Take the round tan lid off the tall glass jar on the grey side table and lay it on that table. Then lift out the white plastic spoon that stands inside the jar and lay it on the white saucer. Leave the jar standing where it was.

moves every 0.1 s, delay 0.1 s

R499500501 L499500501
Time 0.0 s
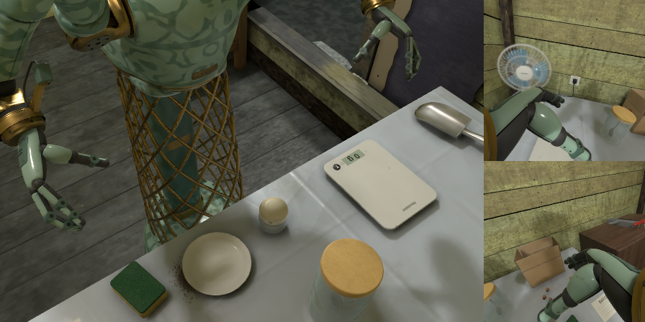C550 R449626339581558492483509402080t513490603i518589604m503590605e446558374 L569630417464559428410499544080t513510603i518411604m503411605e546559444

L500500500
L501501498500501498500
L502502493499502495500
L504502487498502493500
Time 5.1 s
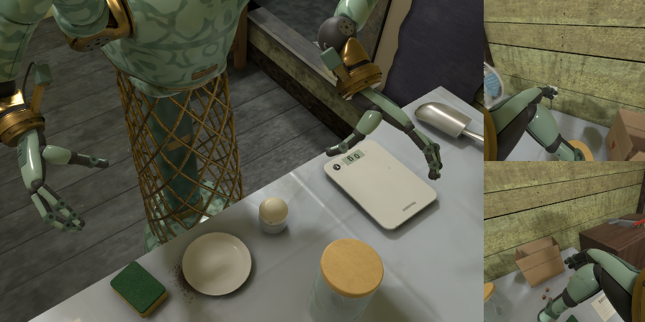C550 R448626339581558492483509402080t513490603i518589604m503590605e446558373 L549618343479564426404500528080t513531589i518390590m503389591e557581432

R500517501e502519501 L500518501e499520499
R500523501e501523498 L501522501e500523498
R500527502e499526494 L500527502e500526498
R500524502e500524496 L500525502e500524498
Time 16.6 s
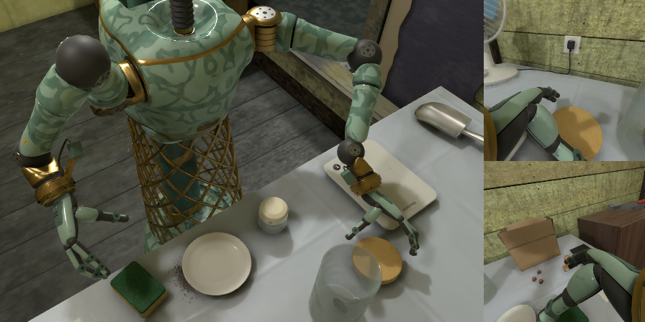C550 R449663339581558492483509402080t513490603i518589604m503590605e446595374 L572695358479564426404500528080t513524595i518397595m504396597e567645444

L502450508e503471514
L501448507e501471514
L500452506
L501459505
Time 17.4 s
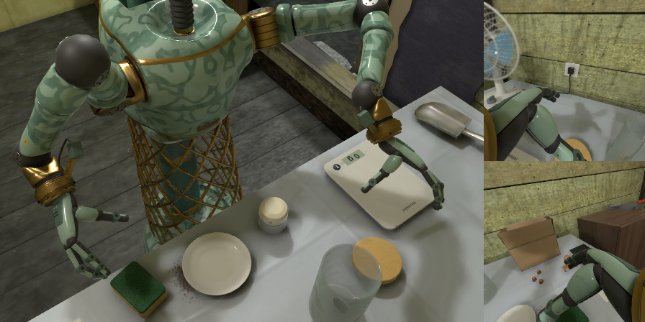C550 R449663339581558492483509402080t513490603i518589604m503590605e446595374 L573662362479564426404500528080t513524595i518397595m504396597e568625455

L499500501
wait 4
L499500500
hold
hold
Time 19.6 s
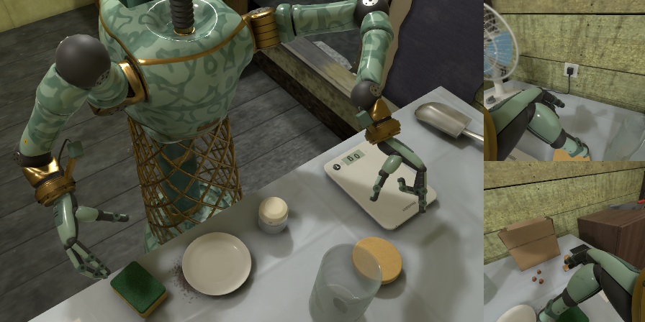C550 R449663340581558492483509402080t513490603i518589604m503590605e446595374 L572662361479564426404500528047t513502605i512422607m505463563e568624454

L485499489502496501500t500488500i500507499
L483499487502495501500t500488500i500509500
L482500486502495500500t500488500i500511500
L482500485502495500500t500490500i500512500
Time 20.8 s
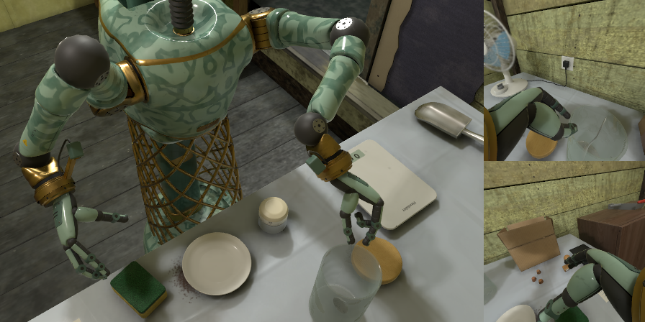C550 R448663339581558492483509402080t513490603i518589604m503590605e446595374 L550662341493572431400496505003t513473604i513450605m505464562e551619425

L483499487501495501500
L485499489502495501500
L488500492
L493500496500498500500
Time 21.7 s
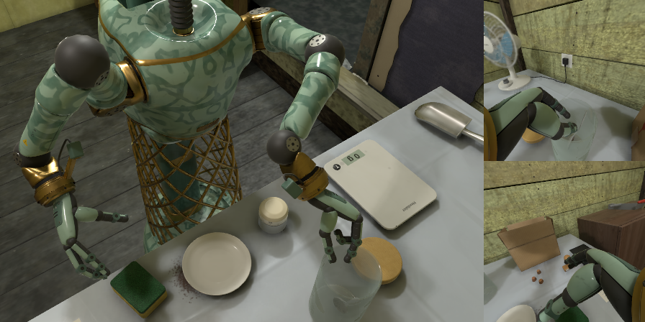C550 R449663339581558492483509402080t513490603i518589604m503590605e446595374 L542662334498573432400494496004t513473605i513448606m505463562e539621414

L500499502
L501499502
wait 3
L501502500
L502504498501500500500
L504508495
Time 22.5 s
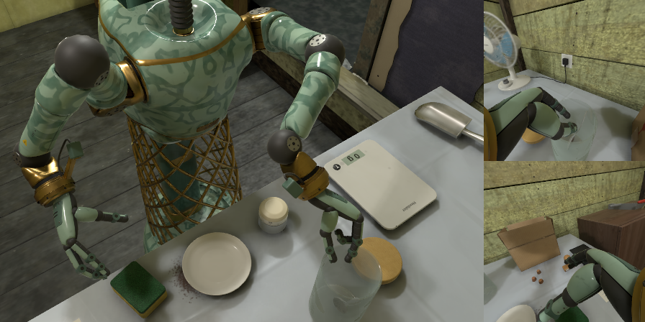C550 R448663339581558492483509402080t513490603i518589604m503590605e446595374 L542662334498573432400494496004t513473605i513448606m505463562e539622414

L505513492
L507516490
L508517489501500499500
L507515489
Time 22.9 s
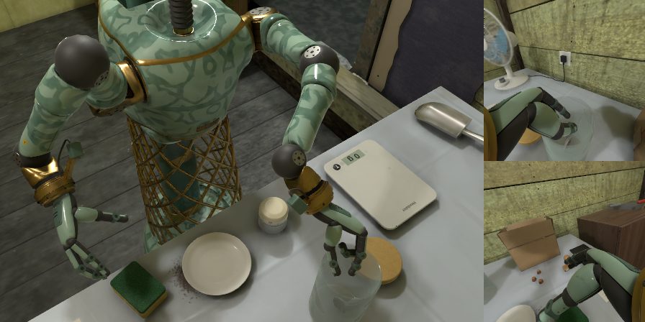C550 R448663339581558492483509402080t513490603i518589604m503590605e446595374 L544668330498574433400494496004t513473605i513448606m505463562e536626412

L506514490
L505512492
L505509494
L504506496
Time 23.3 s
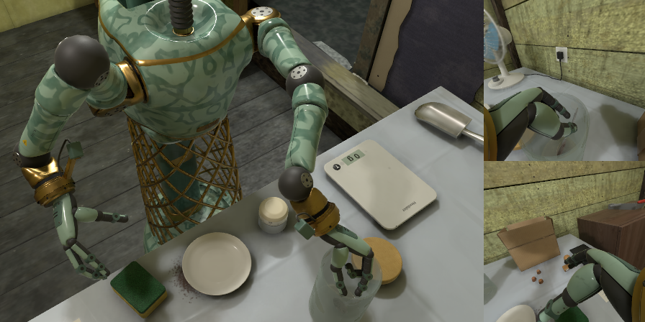C550 R448663339581558492483509402080t513490603i518589604m503590605e446595374 L547674324499575434400495496004t513473605i513448606m505463562e530634408

L503504499
L501502501
L501501503
hold
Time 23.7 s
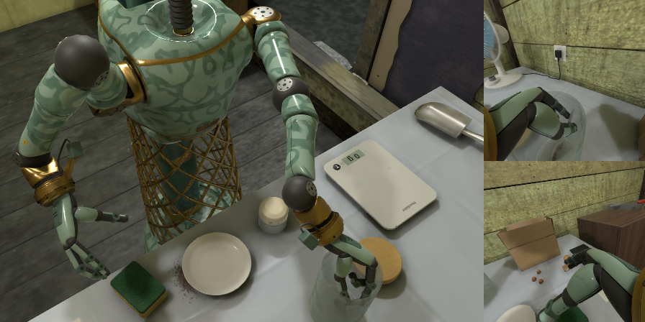C550 R448663339581558492483509402080t513490603i518589604m503590605e446595374 L549676321499575434400495496004t513473605i513449606m505463562e524640406

L500501504
L500500504
Lt500494500i501506500
hold
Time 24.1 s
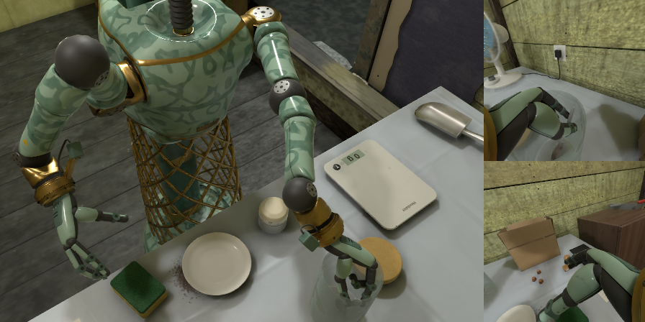C550 R448663339581558492483509402080t513490603i518589604m503590605e446595374 L549677321499575434400495496004t513473605i513449606m505463562e523640406

Lt500494500i501506500
Lt500494499i501506499
Lt500496499
Lt500493497i501508497m500500498
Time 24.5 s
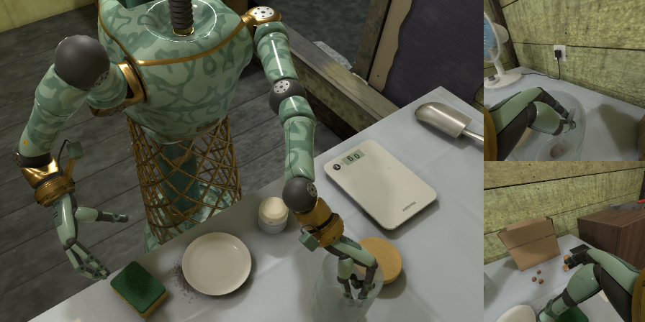C550 R448663339581558492483509402080t513490603i518589604m503590605e446595374 L549677321499575434400495496000t513467605i514454606m505464562e523640406

Lt501489496i502511496m500500497
hold
Lt501489496i501511496m500500497
Lm500500497
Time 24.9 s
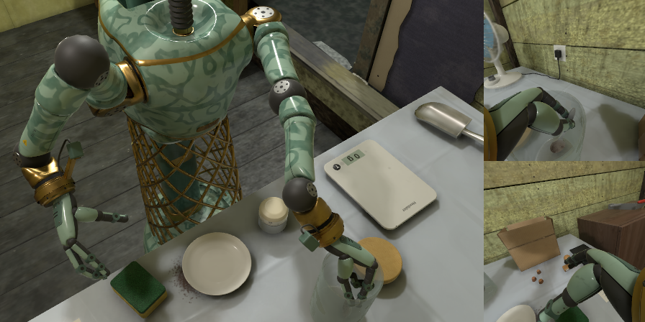C550 R448663339581558492483509402080t513490603i518589604m503590605e446595374 L549677321499575434400495496000t513466604i515456606m505463560e523640406

hold
L500498505t502490496m500500497
L500495506
L500490506
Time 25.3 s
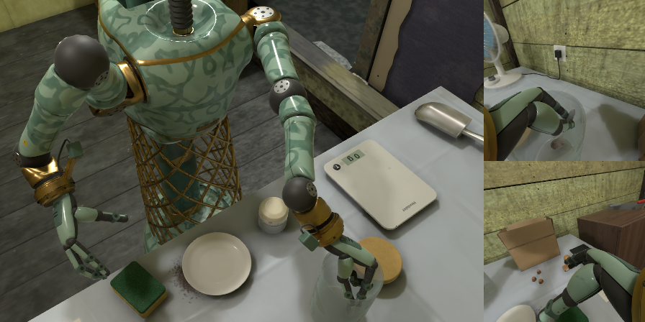C550 R448663339581558492483509402080t513490603i518589604m503590605e446595374 L549676321499575434400495496000t512466604i514456606m505463557e524640406

L499484507m500500498
L498478508499500500500
L498472509498500500500
L497466509498500500500m500499498
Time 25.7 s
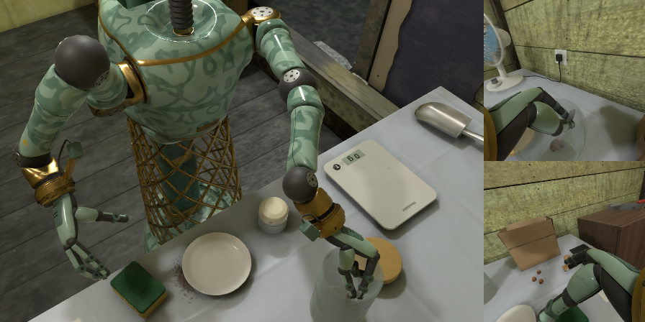C550 R448663339581558492483509402080t513490603i518589604m503590605e446595374 L548670323499575433400495496000t512466604i514456606m505463554e528634407

L496462508498500501500
L495460508497500500500
L495459508497500500500
L495459508497500500500
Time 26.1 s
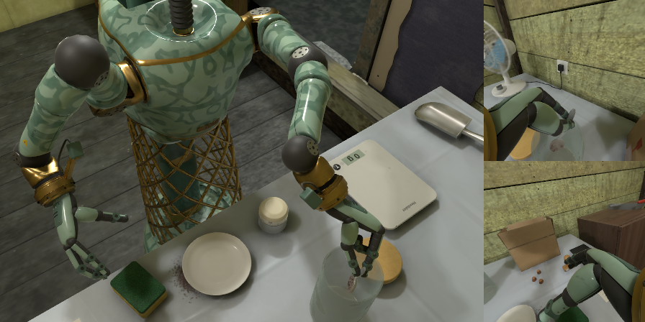C550 R448663339581558492483509402080t513490603i518589604m503590605e446595374 L547653325499572431400495496000t512466604i514456606m505462553e531623410

L495460508497500500500
L496464507497500500500
L497470506497501500500
L498480505
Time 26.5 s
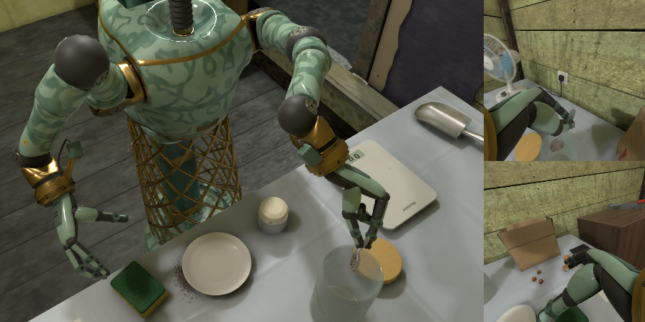C550 R448663339581558492483509402080t513490603i518589604m503590605e446595374 L545636327499569428400495496000t512466604i514456606m505462553e529616413

L499487505499500500500
hold
L500499503499500500500
hold
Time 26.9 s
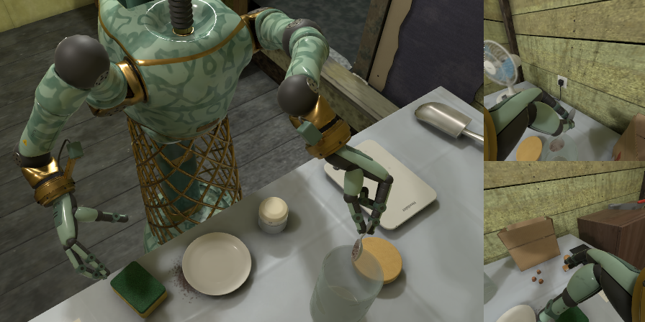C550 R448663339581558492483509402080t513490603i518589604m503590605e446595374 L544629328498568427400495497000t512466604i514456606m505462553e528613414

hold
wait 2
L500501503
L500501504t503490497
L500501504
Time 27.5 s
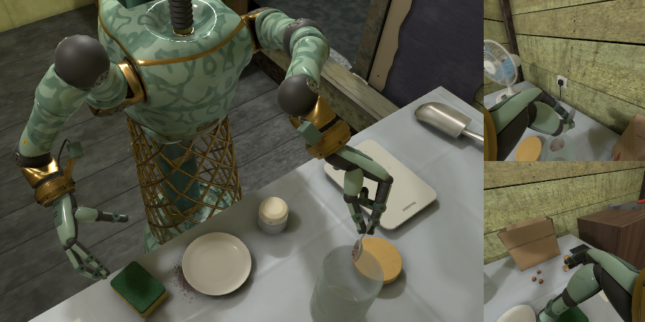C550 R448663339581558492483509402080t513490603i518589604m503590605e446595374 L544629328498568426400495497000t512466604i514456606m505462553e528613414

hold
hold
L499501505500499502500
L496503507501497504500
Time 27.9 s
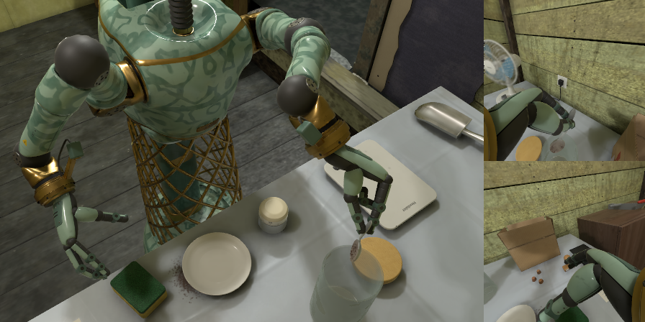C550 R448663339581558492483509402080t513490603i518589604m503590605e446595374 L544630328498568426400495497000t513466604i514456606m505462553e529613414

L492504511502495507500
L489506515503494510500
L487508518503492512500
L486511520504491514500
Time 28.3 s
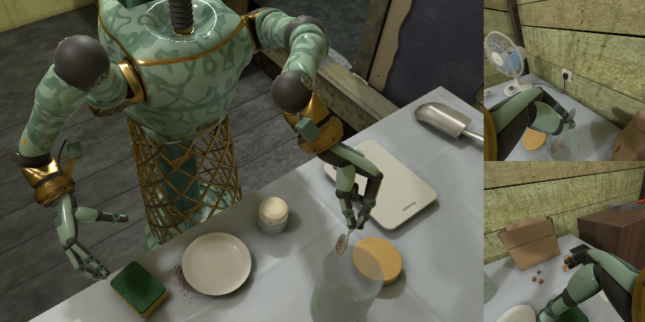C550 R448663339581558492483509402080t513490603i518589604m503590605e446595374 L541631332496570428402485490000t513466604i514456606m505462553e529612415

L485513519504491515500
L485513517504490516500
L485515516504490516500
L484517514504491515500
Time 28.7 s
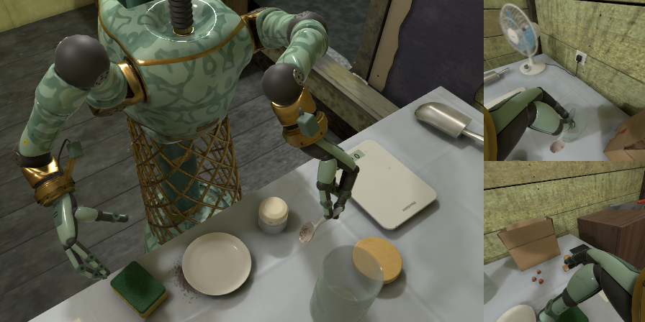C550 R448663339581558492483509402080t513490603i518589604m503590605e446595374 L534636339491572431410464475000t513466604i514456606m505462553e530611416

L485519512504491515500
L485520510505490515500
L485521509505490515500
L484523507504491515500
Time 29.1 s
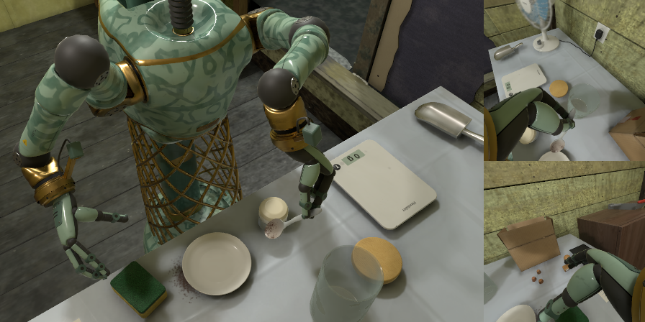C550 R448663339581558492483509402080t513490603i518589604m503590605e446595374 L527644343484573434425447460000t513466604i514456606m505462553e531613415

L485525506504490515500
L485527506504490516500
L485529507504491516500e507521494
L486531507504491515500
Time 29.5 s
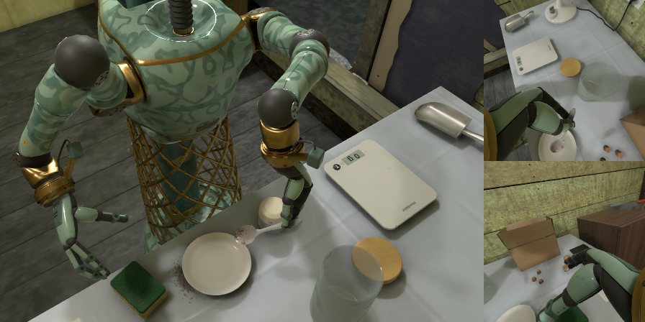C550 R448663339581558492483509402080t513490603i518589604m503590605e446595374 L520655345477573436446435446000t513466604i514456606m505462553e532619412

L485535508504490515500
L485538510504490515500
L485540511504491515500
L485541511504491515500
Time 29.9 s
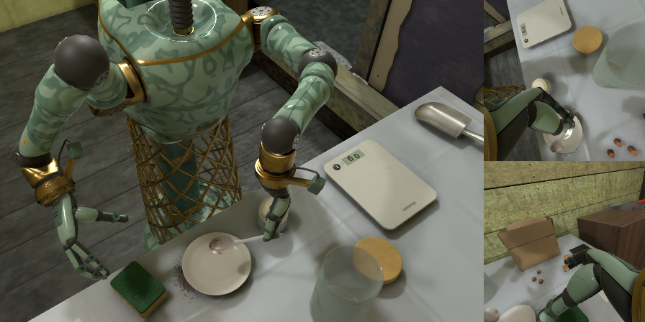C550 R448663339581558492483509402080t513490603i518589604m503590605e446595374 L513671348470571436471429436000t513466604i514456606m505462553e537628411

L486539510503492513500
L489534509503493511500
L493524507502495508500
L495514506501497505500
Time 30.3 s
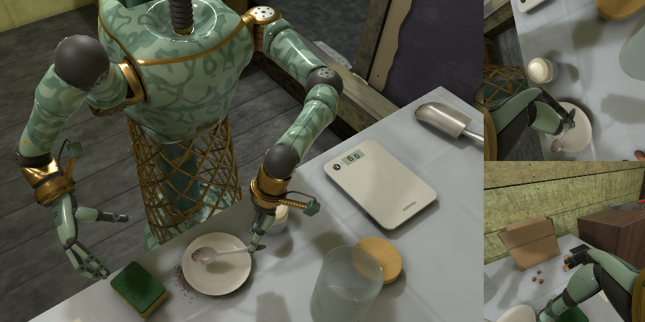C550 R448663339581558492483509402080t513490603i518589604m503590605e446595374 L507687351464567435494429430000t513466604i514456606m505462553e541640412

L498507504
hold
L500500501500500500500
L500499502
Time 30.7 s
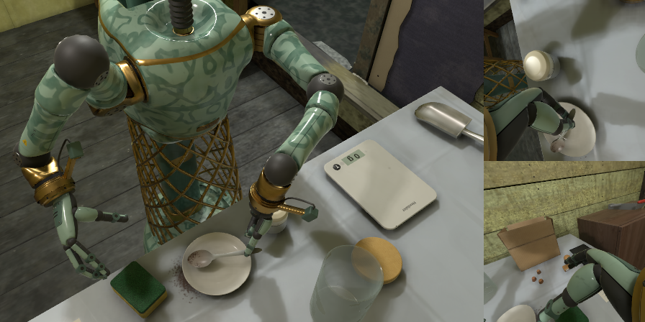C550 R448663339581558492483509402080t513490603i518589604m503590605e446595374 L505691353463566435499430429000t513466604i514456606m505462553e542642413

L500499502
hold
hold
L500499501
L500499500
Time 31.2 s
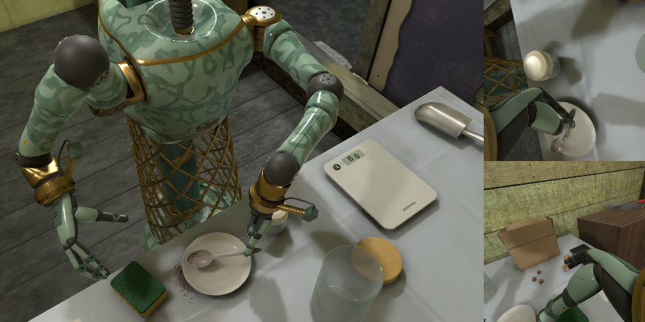C550 R448663339581558492483509402080t513490603i518589604m503590605e446595374 L505691352463567435499430429000t513466604i514456606m505462553e542642413

hold
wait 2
L501501502
L501503502
L500507502
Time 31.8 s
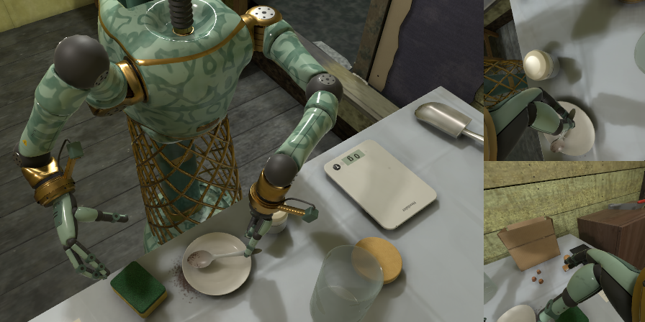C550 R448663339581558492483509402080t513490603i518589604m503590605e446595374 L505691352463566435499430429000t513466604i514456606m505462553e542642413

L500509502
L500509502
L500509501
L500507501
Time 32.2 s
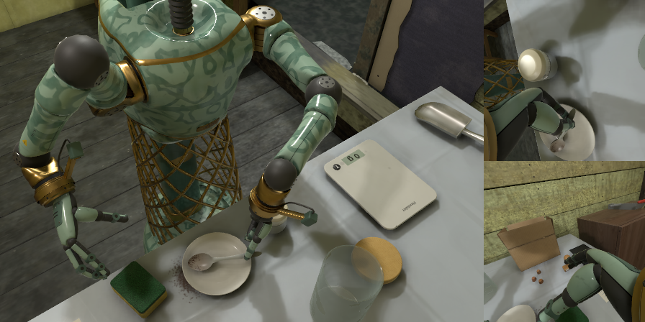C550 R448663339581558492483509402080t513490603i518589604m503590605e446595374 L505695352463566435499430429000t513466604i514456606m505462553e542644413

L500504502
L500502502
hold
hold
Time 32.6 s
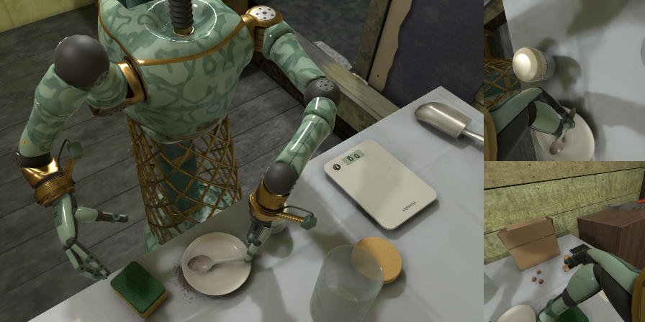C550 R448663339581558492483509402080t513490603i518589604m503590605e446595374 L505697352463566435499430429000t513466605i514456606m505462553e541645413

hold
Lt502494498i501505498
Lt499500500i500501500
Lt500502500i500499500
Lt500503500i500498500
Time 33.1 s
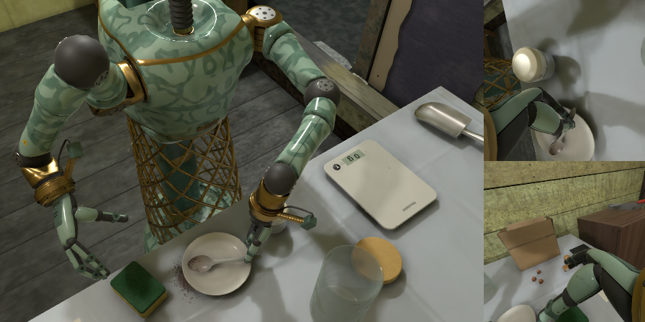C550 R448663339581558492483509402080t513490603i518589604m503590605e446595374 L505697352463566435499430429000t513467605i514455606m505462553e541645413

Lt501504500i500497500
Lt501507499i499489499m500501502
Lt500511499i498481499m500501506
Lt500507500i499488499m500501507
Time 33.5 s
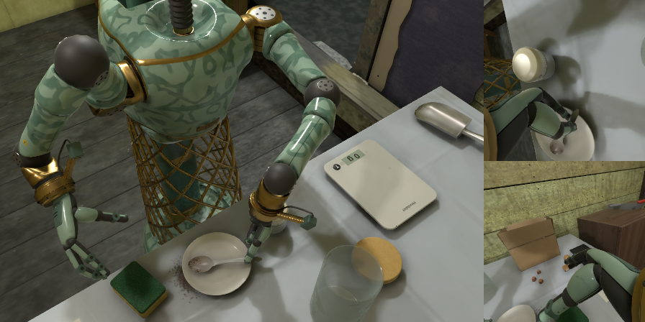C550 R448663339581558492483509402080t513490603i518589604m503590605e446595374 L505697352463566435499430429002t513473604i513452606m505463553e541645413

Li499495499m500500506
Li500501500m500500504
L500499503
L501498505m500500502
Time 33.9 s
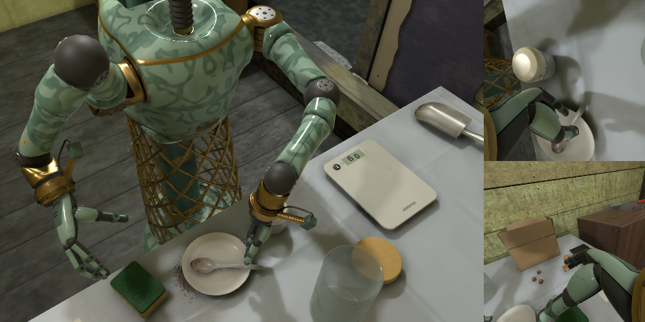C550 R448663339581558492483509402080t513490603i518589604m503590605e446595374 L505697352463567435499430429012t513478605i513443605m505464561e541645413

L504495507
L505492510
L506485512
L507475513
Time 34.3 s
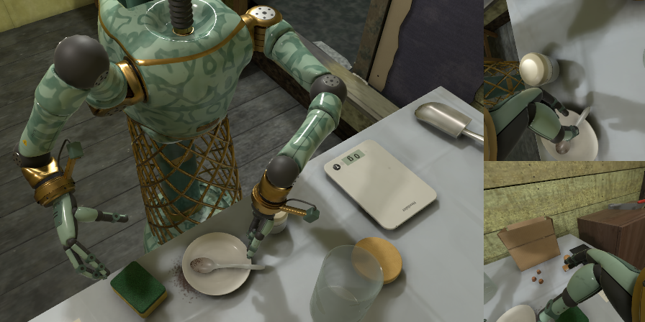C550 R448663339581558492483509402080t513490603i518589604m503590605e446595374 L507694355463566435499430429012t513478605i513443605m506464562e544644414

L506466512
L505458511
L505457510
L504461508
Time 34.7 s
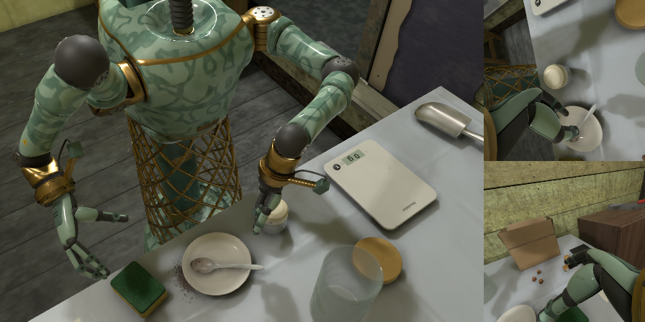C550 R448663339581558492484509402080t513490603i518589604m503590605e446595374 L509678360463566435499430429012t513478605i513443605m506464562e549636418

L503470506
L502480505
L501489503
L500496502
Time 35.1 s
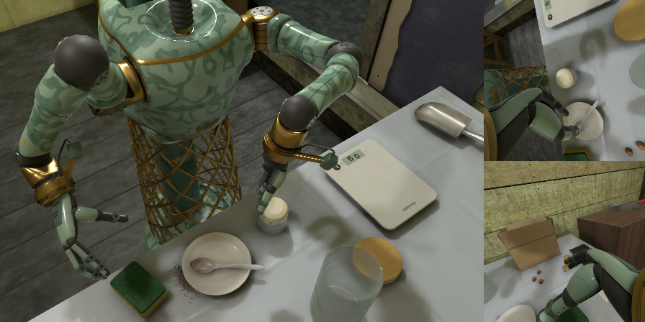C550 R448663339581558492483509402080t513490603i518589604m503590605e446595374 L511667362463567435499430429012t513478605i513443605m506464562e550629420

hold
hold
hold
hold
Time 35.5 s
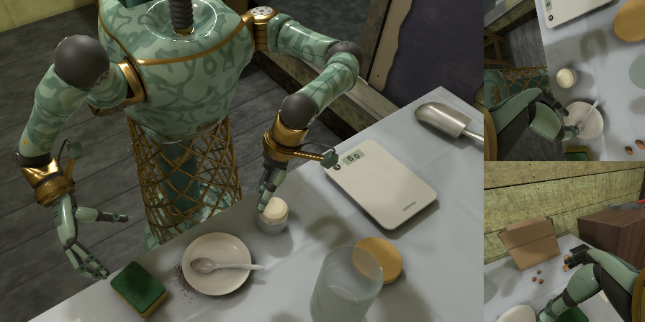C550 R448663339581558492483509402080t513490603i518589604m503590605e446595374 L511666362463567435499430429012t513478605i513443605m506464562e550629420

hold
hold
hold
hold
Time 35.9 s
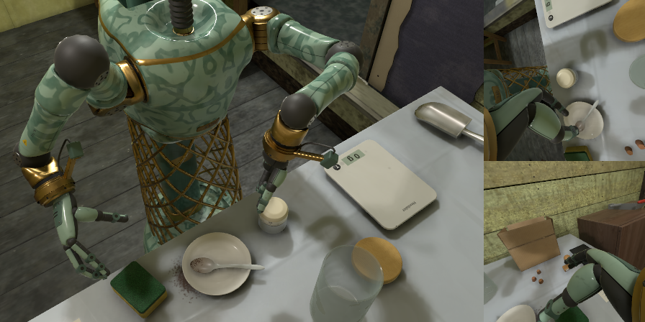C550 R448663339581558492483509402080t513490603i518589604m503590605e446595374 L511666362463567435499430429012t513478605i513443605m506464562e550629420

done
